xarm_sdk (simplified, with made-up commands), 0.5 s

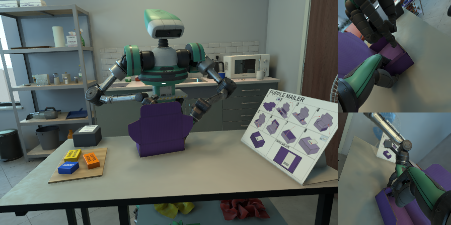R 367 -52 102, 27 29 -92, 63 67 39, 0, tips 21 44 80, 17 46 124, 6 44 74, -10 40 66, -22 39 60. L 429 -31 18, -1 -7 -100, 9 99 -7, 5, tips 16 -42 121, 21 -62 125, 4 -61 124, -12 -60 121, -27 -59 109. Base. Camera 1439 -339 456, -94 24 -25, 26 97 -5
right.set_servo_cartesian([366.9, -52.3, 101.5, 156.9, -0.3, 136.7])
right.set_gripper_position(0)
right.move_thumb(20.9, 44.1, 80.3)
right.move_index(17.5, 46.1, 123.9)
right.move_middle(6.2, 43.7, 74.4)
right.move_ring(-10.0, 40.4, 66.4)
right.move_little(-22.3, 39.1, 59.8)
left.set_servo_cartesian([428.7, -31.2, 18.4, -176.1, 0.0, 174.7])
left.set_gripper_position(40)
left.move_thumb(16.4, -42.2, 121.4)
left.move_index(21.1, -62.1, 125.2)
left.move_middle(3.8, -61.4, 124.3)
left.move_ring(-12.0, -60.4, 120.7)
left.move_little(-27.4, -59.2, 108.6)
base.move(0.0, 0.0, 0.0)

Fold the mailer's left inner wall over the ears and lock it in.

right.set_servo_cartesian([369.3, -42.8, 84.4, 156.8, -0.3, 136.0])
right.move_thumb(21.3, 44.3, 80.3)
right.move_index(17.1, 47.0, 124.4)
right.move_middle(6.2, 43.7, 74.3)
right.move_ring(-10.1, 40.1, 66.8)
right.move_little(-22.3, 39.2, 59.7)
left.set_servo_cartesian([428.9, -31.2, 18.5, -176.0, 0.0, 174.7])
left.set_gripper_position(0)
left.move_thumb(16.2, -63.7, 111.1)
left.move_index(19.8, -40.5, 116.0)
left.move_middle(4.8, -54.3, 121.3)
left.move_ring(-11.8, -58.1, 119.9)
left.move_little(-26.4, -59.2, 108.6)
base.move(0.0, -0.2, 0.0)
